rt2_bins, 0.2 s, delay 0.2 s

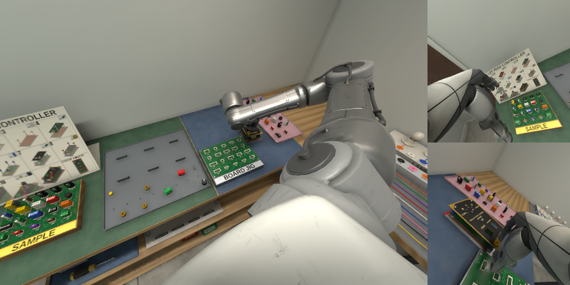R 453 -535 84, 0 0 -100, -21 -98 0, 15, tips 16 29 122, 18 73 124, 7 47 80, -11 43 71. L 579 344 418, 0 0 -100, -100 0 0, 104, tips 9 10 133, 25 -112 135, 6 -113 135, -11 -113 131. Base. Head -39 48. Camera 115 -51 636, 51 -42 -75, -63 -77 0

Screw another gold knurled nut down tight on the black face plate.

0 144 161 128 128 128 162 219 128 128 128 128 128 128 128 128 128 128 128 128 128 128 128 128 128 128 0 128 128 128 128 128 128 128 128 128 128 128 128 128 128 128 128 128
